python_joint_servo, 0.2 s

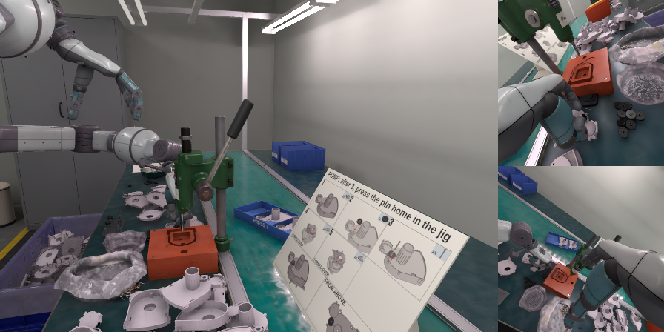R joints 153 39 -77 121 86 -100 81, 600 -38 1172, 0 0 -100, 100 0 0, 119, tips 21 -14 152, 30 130 154, 6 130 155. L joints 115 49 -83 98 100 -55 -21, 765 118 799, -8 -5 -100, -42 91 -1, 5, tips 24 -40 133, 27 -76 135, 9 -54 92. Torso joints 283. Base. Camera 724 -904 1231, 26 94 -23, 96 -27 1
right.servo_j([2.662, 0.677, -1.338, 2.117, 1.510, -1.745, 1.419])
right.gripper.move(0.119)
right.move_thumb(0.021, -0.014, 0.152)
right.move_index(0.030, 0.130, 0.154)
right.move_middle(0.006, 0.130, 0.155)
left.servo_j([2.005, 0.856, -1.457, 1.708, 1.743, -0.957, -0.362])
left.gripper.move(0.005)
left.move_thumb(0.024, -0.040, 0.133)
left.move_index(0.027, -0.076, 0.135)
left.move_middle(0.009, -0.054, 0.092)
torso.move(0.283)
base.move(0.000, 0.000, 0.000)

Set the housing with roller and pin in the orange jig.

left.servo_j([2.011, 0.857, -1.452, 1.711, 1.745, -0.965, -0.358])
left.move_middle(0.008, -0.054, 0.093)
